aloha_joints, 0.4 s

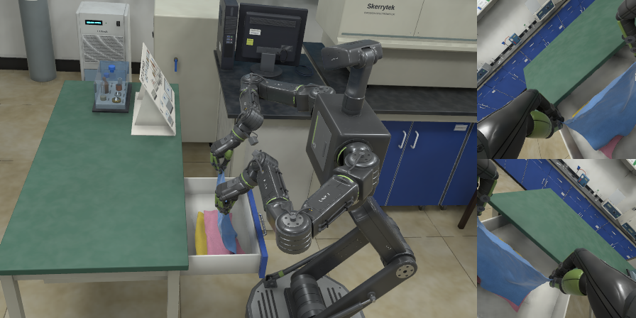R joints 77 48 -85 134 45 -85 80, 405 -127 902, -3 0 -100, 99 11 -3, 0, tips 14 44 125, 21 51 126, 7 48 126, -10 43 56, -22 42 51. L joints 77 43 -86 132 43 -87 82, 409 97 901, -1 -1 -100, -99 12 1, 0, tips 13 -43 124, 21 -50 126, 5 -47 125, -10 -43 56, -22 -42 51. Torso joints 384. Base. Camera 617 1334 1918, -15 -82 -55, -99 12 9
[1.345, 0.743, -1.508, 2.300, 0.755, -1.511, 1.432, 0.00, 0.013, -0.043, 0.124, 0.021, -0.050, 0.126, 0.005, -0.047, 0.125, -0.010, -0.043, 0.056, -0.022, -0.042, 0.051, 1.335, 0.844, -1.484, 2.336, 0.788, -1.488, 1.390, 0.00, 0.014, 0.044, 0.125, 0.021, 0.051, 0.126, 0.007, 0.048, 0.126, -0.010, 0.043, 0.056, -0.022, 0.042, 0.051, 0.384, 0.000, 0.000, 0.000]

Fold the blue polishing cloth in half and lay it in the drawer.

[1.307, 0.732, -1.528, 2.224, 0.685, -1.446, 1.407, 0.00, 0.017, -0.067, 0.114, 0.020, -0.035, 0.119, 0.005, -0.037, 0.119, -0.010, -0.043, 0.056, -0.021, -0.042, 0.051, 1.297, 0.834, -1.505, 2.261, 0.717, -1.425, 1.358, 0.00, 0.018, 0.070, 0.114, 0.020, 0.036, 0.119, 0.004, 0.037, 0.119, -0.010, 0.042, 0.056, -0.022, 0.042, 0.051, 0.384, 0.000, 0.000, 0.000]
